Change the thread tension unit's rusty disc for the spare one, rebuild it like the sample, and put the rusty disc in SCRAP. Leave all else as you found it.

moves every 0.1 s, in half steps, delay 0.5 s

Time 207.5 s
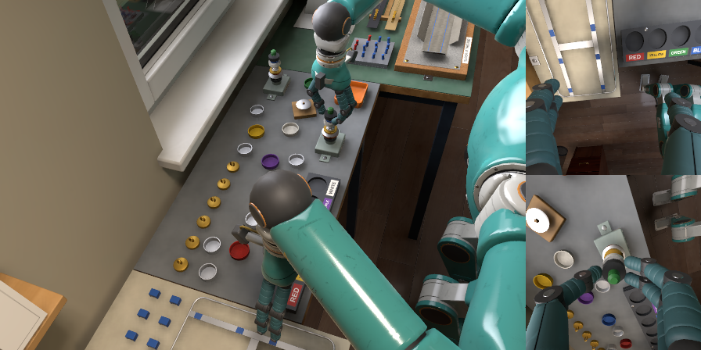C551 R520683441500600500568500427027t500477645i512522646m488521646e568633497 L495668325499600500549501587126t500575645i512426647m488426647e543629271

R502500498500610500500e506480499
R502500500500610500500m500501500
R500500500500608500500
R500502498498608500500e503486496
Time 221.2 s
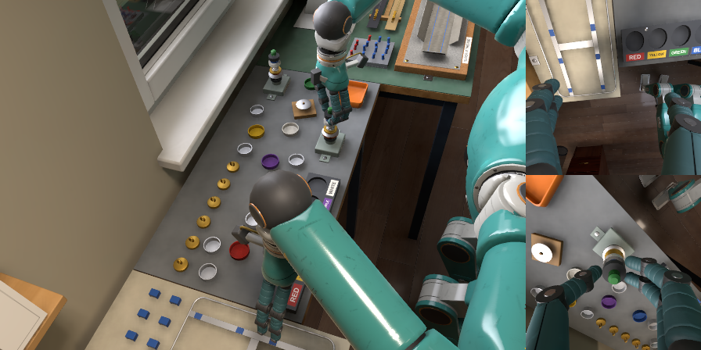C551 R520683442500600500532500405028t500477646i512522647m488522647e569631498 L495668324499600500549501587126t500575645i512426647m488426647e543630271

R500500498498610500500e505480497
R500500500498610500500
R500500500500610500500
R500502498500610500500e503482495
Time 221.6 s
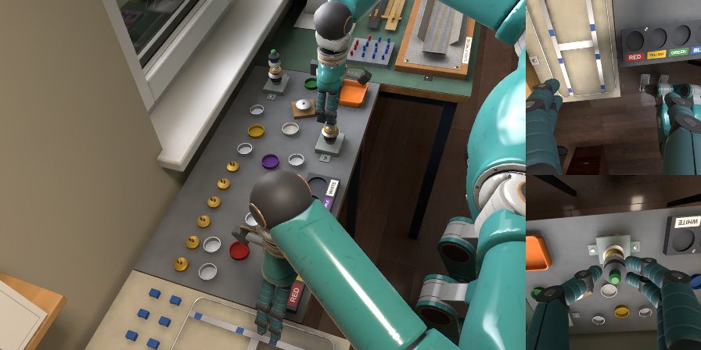C551 R520683442500600500462500407028t500477646i512522647m488522647e569629497 L495668325499600500549501587126t500575645i512426647m488426647e543630271

R500500498500610500500
R500498500500608500500
R500500500500610500500e504480493
R498500500500610500500
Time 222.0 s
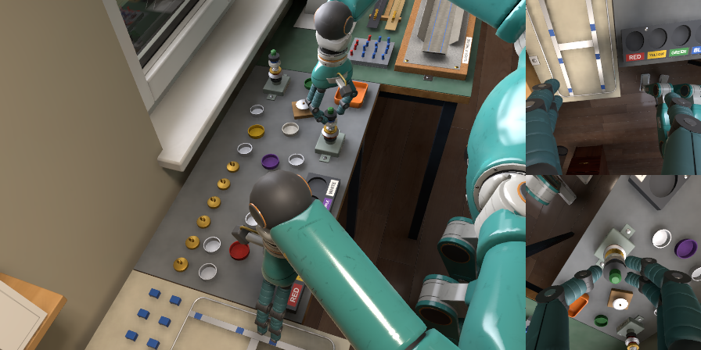C551 R520683441500600500406500466028t500477646i512522647m488522647e570625497 L495668324499600500549501587126t500575645i512426647m488426647e543630271

R498500500500610500500
R498500500500610500500e504478491
R498500500500608500500
R498500500500608500500
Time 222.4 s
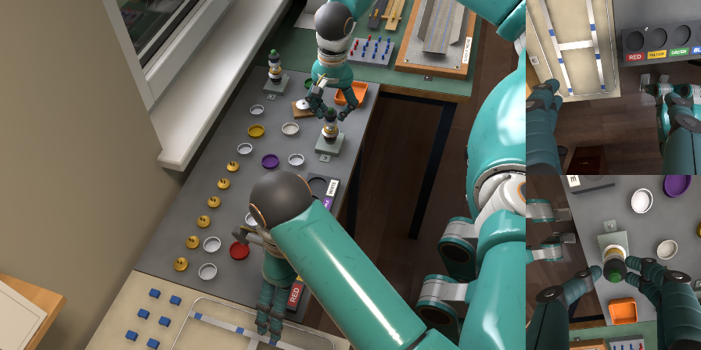C551 R520683441500600500417500555028t500477646i512522647m488522647e571621496 L495668324499600500549501587126t500575645i512426647m488426647e543630271

R500500500500600500500t500505500i500495500m500495500e506478491
R500500500500564502500t500506500i500494500
R500500500500524502500t500501500i500494500m500494500
R500500502t500500499i500494500m500499500
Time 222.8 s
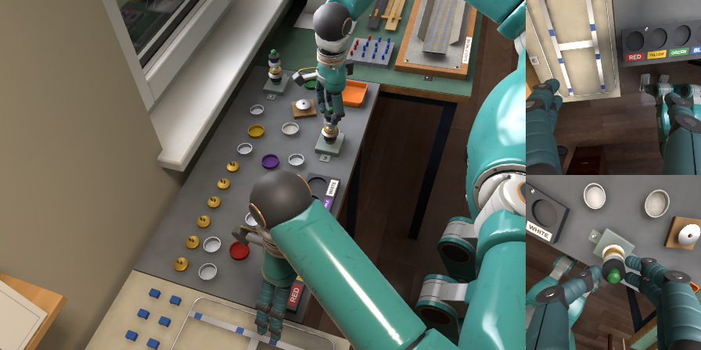C551 R520683441500600500486500599028t500477646i512522647m488522647e572617494 L495668324499600500549501587126t500575645i512426647m488426647e543630271

Rt500508497i500496498m500495498
Rt500515495i500494497m500492497
Rt500517494i500492496m500490496
R500500500500492500500t500514495i500493497m500492497
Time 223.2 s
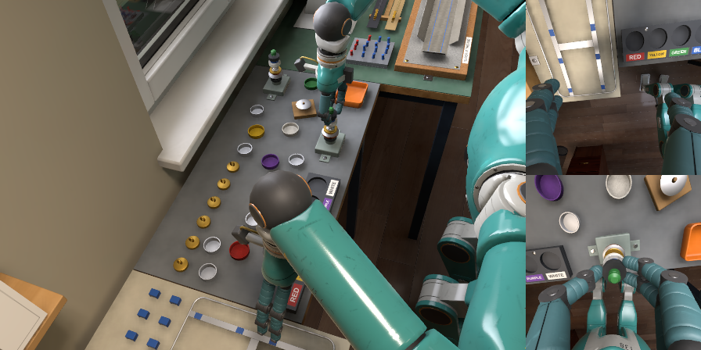C551 R520683441500600500542500591023t500479646i512519647m488519647e573613492 L495668324499600500549501587126t500575645i512426647m488426647e543630271

R502498500500456500500t500513496
R502498500500416500500i500493498
R502500500500398498500e494520507
R502500500500398500500t500513495i500492497m500491497
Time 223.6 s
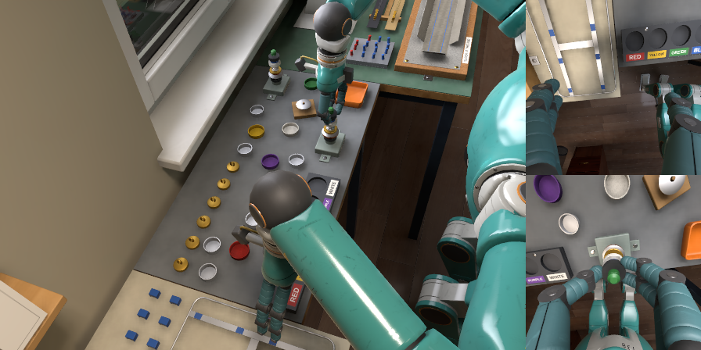C551 R520683441500600500544500590020t500480646i512517646m488517647e573612492 L495668324499600500549501587126t500575645i512426647m488426647e543630271

R502498500500396500500i500491497e496518507
R502498502500396500500t500514495m500490497
R502500500500396500500e497514505
R502500500500394500500m500489496
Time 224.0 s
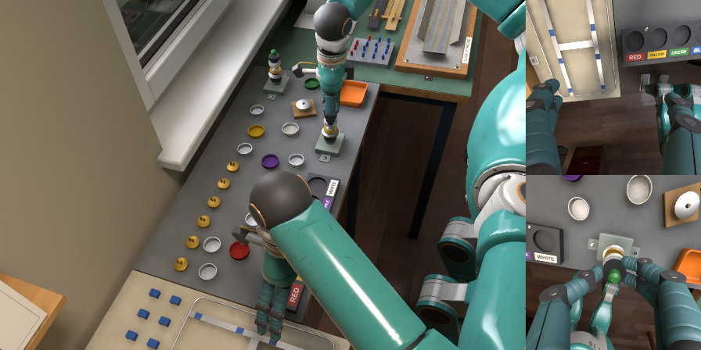C551 R520683441500600500503500600020t500480646i512517646m488517647e572615493 L495668324499600500549501587126t500575645i512426647m488426647e543630271

R502498502500394500500i500490496
R500498502500396500500t500514494
R500498500500396500500i500489496m500488496e497514504
R500500500500396500500t500515494
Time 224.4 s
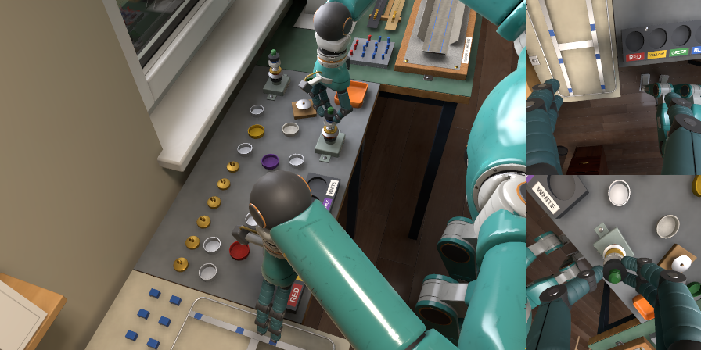C551 R520683441500600500431500572020t500481646i512518647m488518647e571619495 L495668324499600500549501587126t500575645i512426647m488426647e543630271

R500498500500394500500
R500498500500396500500i500489496e498510502
R500498500500396500500m500487495
R500498500500396500500
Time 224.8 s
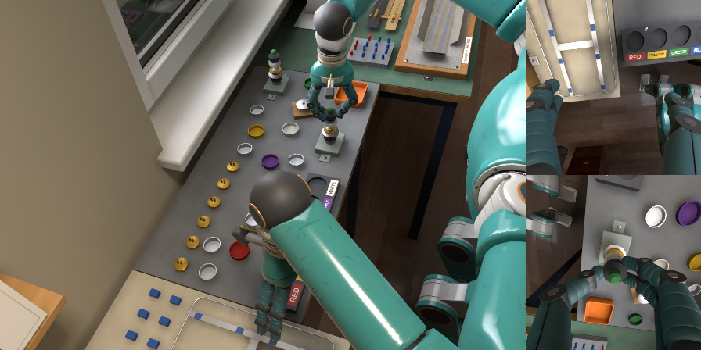C551 R520683441500600500400500501019t500481646i512518646m488518647e570624496 L495668324499600500549501587126t500575645i512426647m488426647e543630271

R500498500500394500500e496516501
R500498500500394500500
R500498500500396500500e496510499
R498500500500398500500
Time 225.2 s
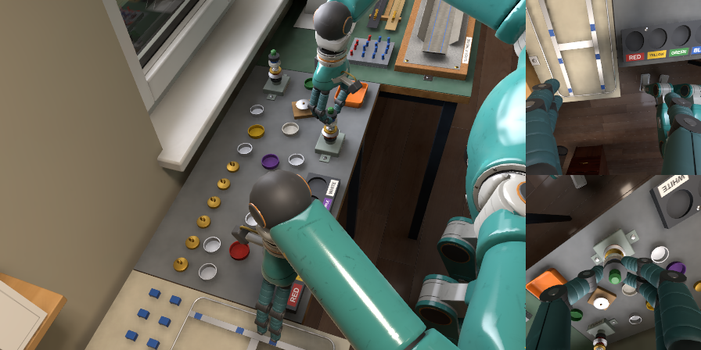C551 R520683442500600500429500429019t500481646i512518646m488518647e570627497 L495668325499600500549501587126t500575645i512426647m488426647e543630271

R498498498500396500500
R500498498500396500500e500508502
R500498498500394500500
R500498498500394500500
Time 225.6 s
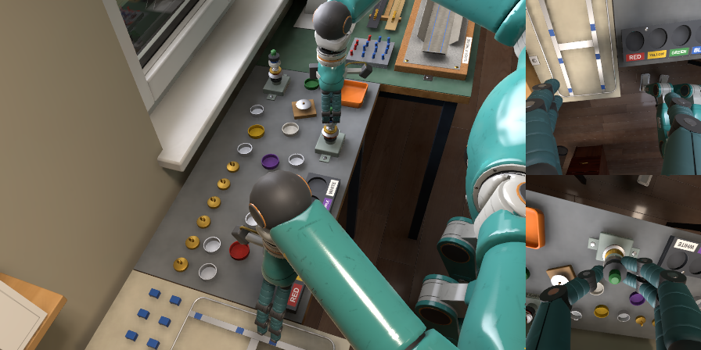C551 R520683442500600500502500400019t500481646i512517646m488518647e569630497 L495668324499600500549501587126t500575645i512426647m488426647e543630271

R500498498500396502500e500508502
R500498498500404502500
R500498500502440500500
R500498500500480500500
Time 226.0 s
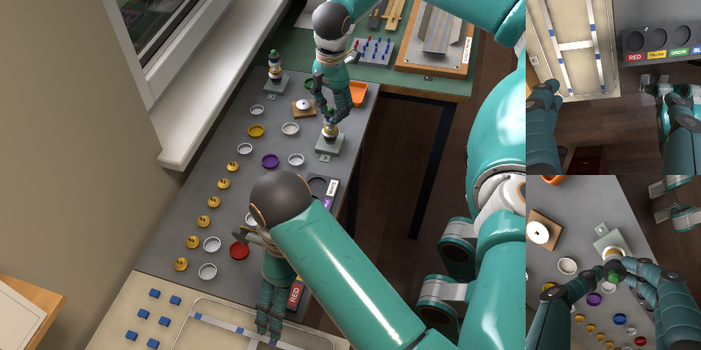C551 R520683442500600500572500431019t500481646i512517646m488518647e568633497 L495668325499600500549501587126t500575645i512426647m488426647e543630271

R500498500500496500500
hold
Rt500520492i500486495m500484494
Rt500532483i500476490m500474488
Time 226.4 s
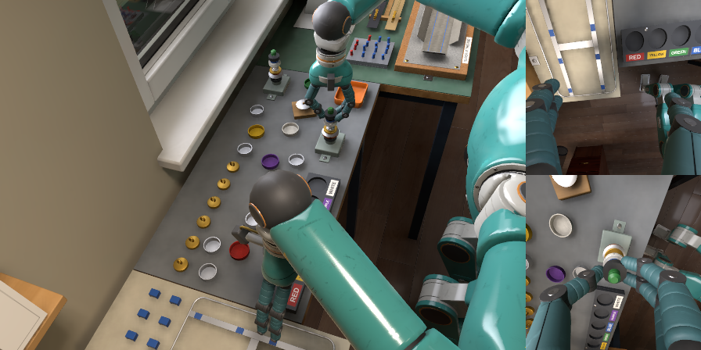C551 R520683441500600500600500497019t500481646i512517646m488518647e568635497 L495668325499600500549501587126t500575645i512426647m488426647e543630271

R500496500t500540474i500469484m500467482
Rm500466482
R500494498t500539474i500469484
R502492498
R502490500
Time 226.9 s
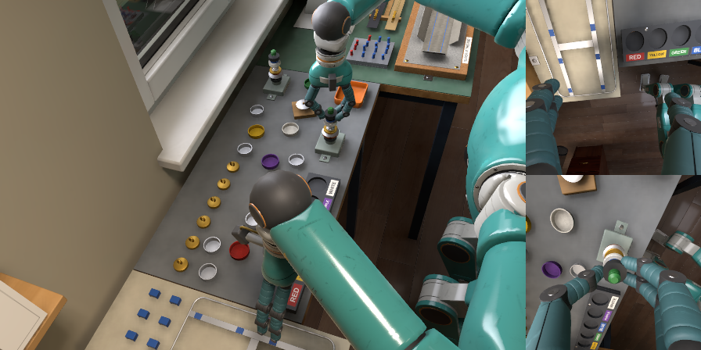C551 R520683441500600500600500501019t500481646i512517646m488518647e567636497 L495668324499600500549501587126t500575645i512426647m488426647e543630271

R502488500
R502486498
R502484498
R502490500
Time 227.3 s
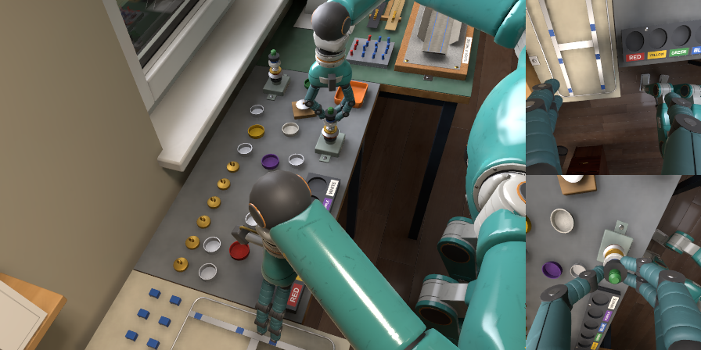C551 R520683441500600500600500501017t500483645i512516646m488517646e567636497 L495668325499600500549501587126t500575645i512426647m488426647e543630271

hold
R502498500
R502496500
hold
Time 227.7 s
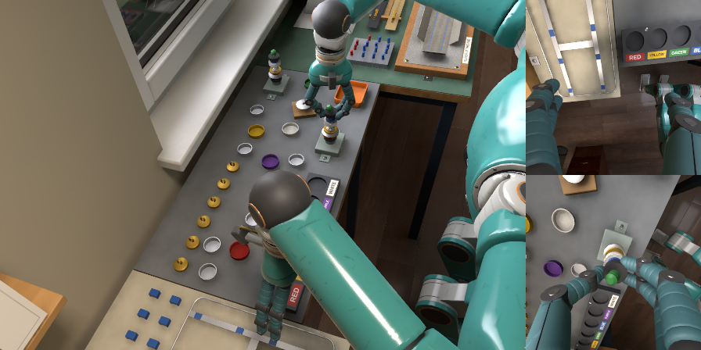C551 R520681441500600500600500501017t500483645i512516646m488517646e567635497 L495668325499600500549501587126t500575645i512426647m488426647e543630271

R502496500
hold
hold
hold
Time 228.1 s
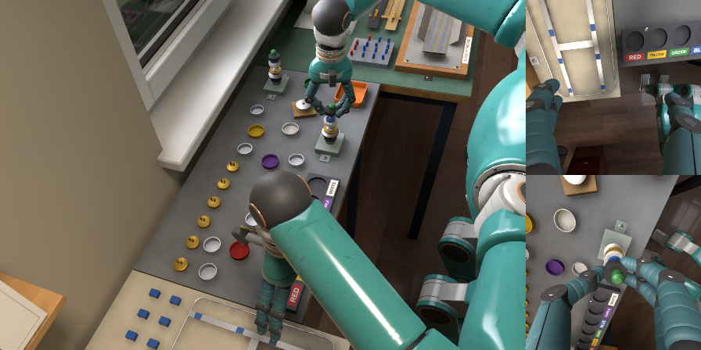C551 R520680441500600500600500501017t500483645i512516646m488517646e567634497 L495668324499600500549501587126t500575645i512426647m488426647e543630271

R500490500t500534480i500472487m500470485
R502480500t500529484i500477489m500474488
R503480505t500524489i500481492m500478491
R504484511t500518493i500485495m500483494
R509492526t500512496i500490497m500487496
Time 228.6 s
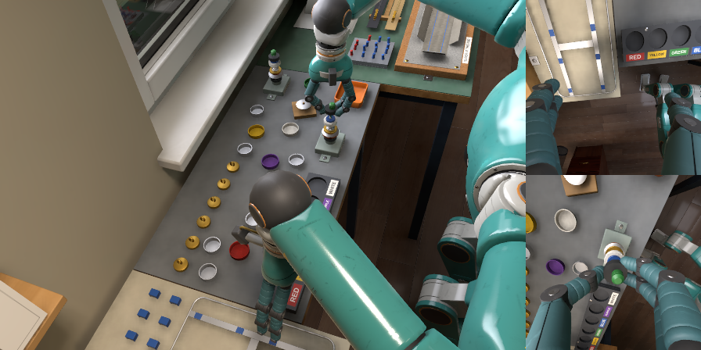C551 R520680441500600500600500501017t500483645i512516646m488517646e567634497 L495668324499600500549501587126t500575645i512426647m488426647e543630271

R516502542t500511496i500492497m500489496
R521520555t500510496i500493497m500490496e536510542
R524538562t500509497i500493498e543514548
R521554557i500494498m500491497e540528545
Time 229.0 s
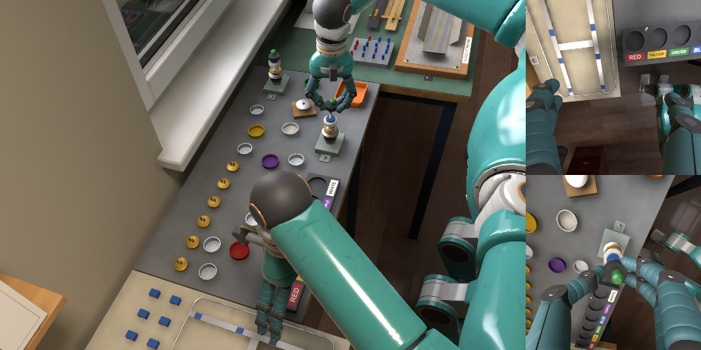C551 R520676442500600500600500501017t500483645i512517646m488518647e568632497 L495668324499600500549501587126t500575645i512426647m488426647e543630271

R515566544t500509497i500495498m500492497e532538535
R512578531t500508497e521542525
R508578520e515540517
R504568509i500495499e508530510
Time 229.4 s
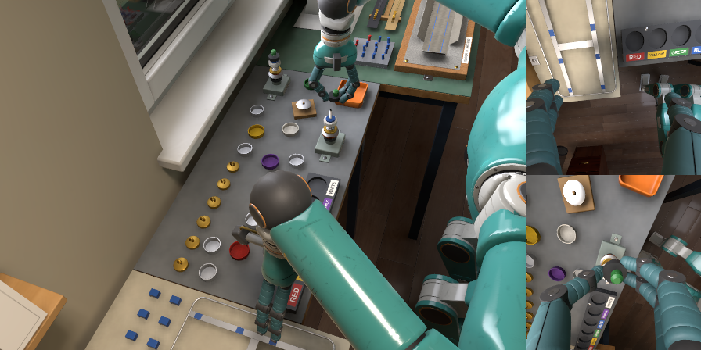C551 R523677450500600500600500501019t500481646i512517646m488518647e573633503 L495668324499600500549501587126t500575645i512426647m488426647e543630271

R502554502t500508498i500496499
R500538500
R500526500
R500512500
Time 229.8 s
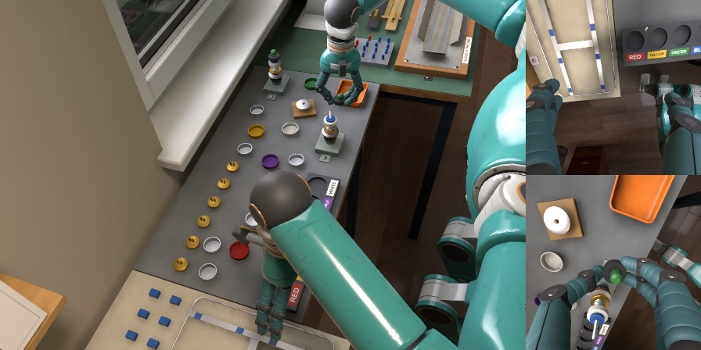C551 R527691460500600500600500501020t500481646i512517646m488518647e580641511 L495668324499600500549501587126t500575645i512426647m488426647e543630271

hold
hold
hold
R500500500m500493498
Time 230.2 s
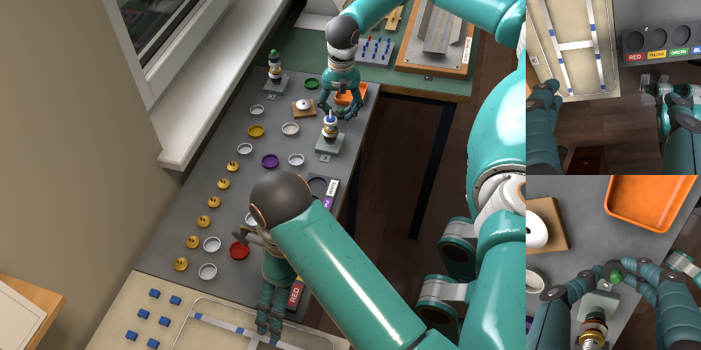C551 R528704462500600500600500501020t500480646i512517646m488518646e581647513 L495668324499600500549501587126t500575645i512426647m488426647e543630271

R500504500t500507498
R500506500i500496499
R500508500
R500508500
R500508500
R500500500
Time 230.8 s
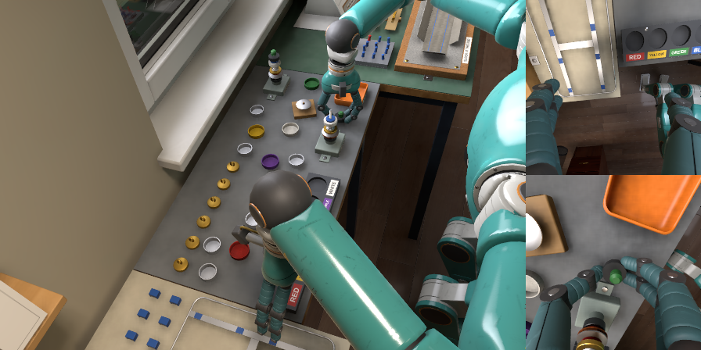C551 R528706462500600500600500501020t500480646i512517646m488518646e581647513 L495668324499600500549501587126t500575645i512426647m488426647e543630271

hold
hold
hold
hold
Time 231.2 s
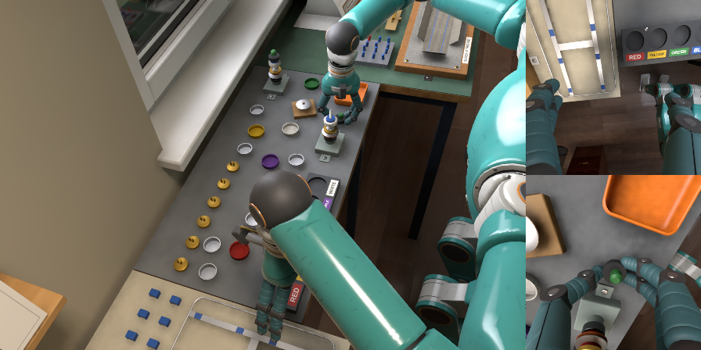C551 R527707462500600500600500501020t500481646i512517647m488518647e581648513 L495668324499600500549501587126t500575645i512426647m488426647e543630271

hold
Rt500504499i500498500m500495499
R500500500500498500500t500501500i500499500m500499500
Rt500499500i500501500m500501500
R500500500500502500500t500497500i500502500m500502500
Rt500496500i500504500m500503500
Rt500496500i500504500m500504500
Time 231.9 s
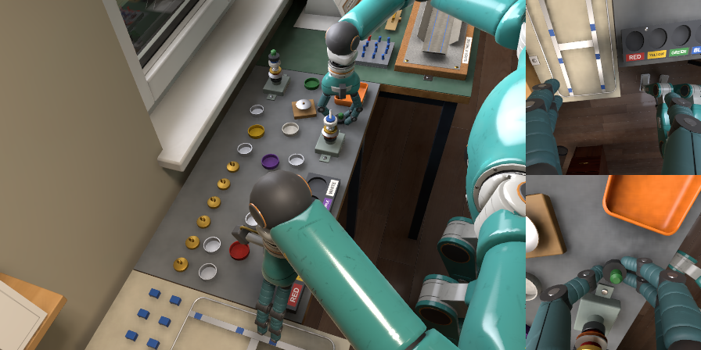C551 R527707462500600500600500501020t500481646i512517647m488518647e581648513 L495668324499600500549501587126t500575645i512426647m488426647e543630271

Rm500502500
hold
R500498500
R500486500
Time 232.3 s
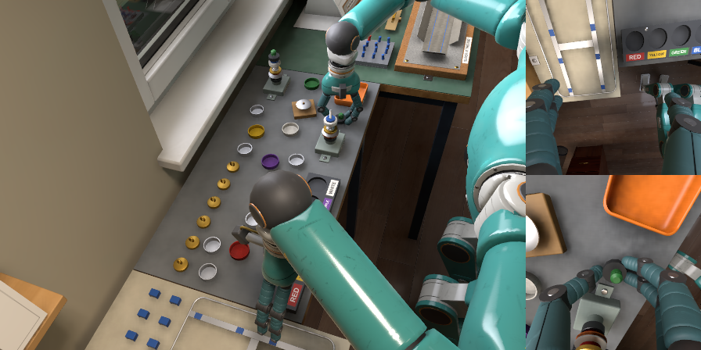C551 R528707462500600500600500501023t500479646i512519647m488520647e581648513 L495668324499600500549501587126t500575645i512426647m488426647e543630271

R500476500
R504482493t500500499
R505494487
R504498489t500501499
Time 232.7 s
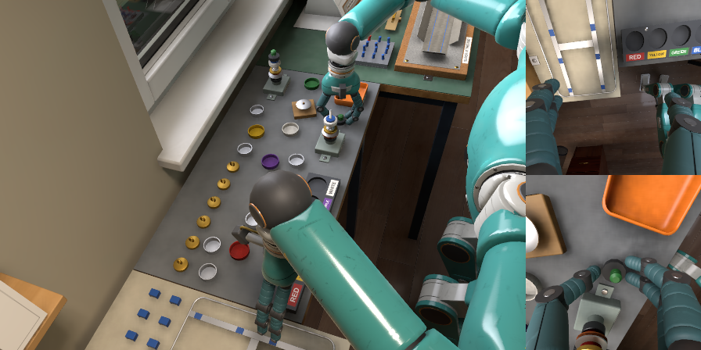C551 R528707462500600500600500500030t500475646i512523647m488523647e581648513 L495668324499600500549501587126t500575645i512426647m488426647e543630271

hold
hold
Rt500504500i500495499m500494499
Rt500505500i500494499
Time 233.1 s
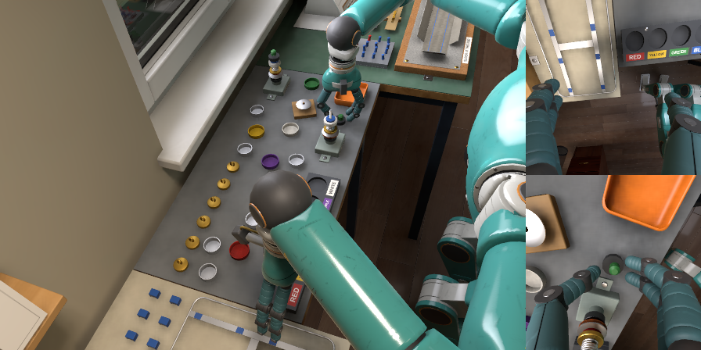C551 R528703461500600500600500500031t500475646i512523647m488523647e581647513 L495668324499600500549501587126t500575645i512426647m488426647e543630271

Ri500494500m500494500
Rt500505500i500495500m500495500
Rt500505500i500495500m500495500
Rt500505500i500495500m500495500
Rt500505500i500495500m500495500
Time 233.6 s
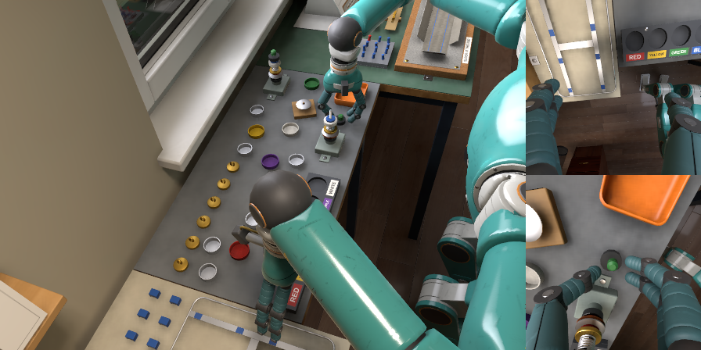C551 R528703460500600500600500500028t500477645i512522647m488522647e581647512 L495668324499600500549501587126t500575645i512426647m488426647e543630271

Rt500505500i500495500m500495500
Rt500500501i500499500m500495500
Rt500499500m500495500
Rt500502499i500498499m500499499
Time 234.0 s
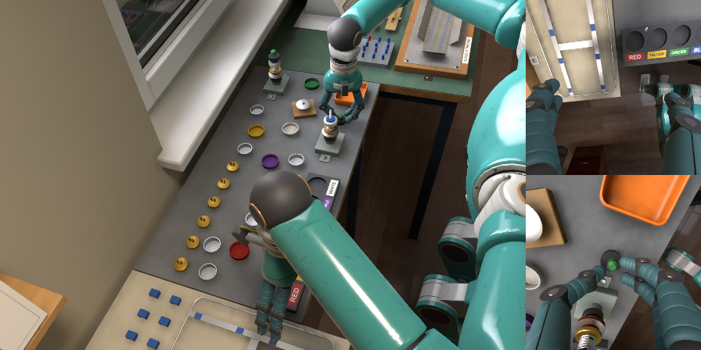C551 R528703460500600500600500500015t500483645i512515647m488515647e581647512 L495668324499600500549501587126t500575645i512426647m488426647e543630271

Rt500506497i500495498m500498498
Rt500509497i500493498m500497498
hold
Rt500506498
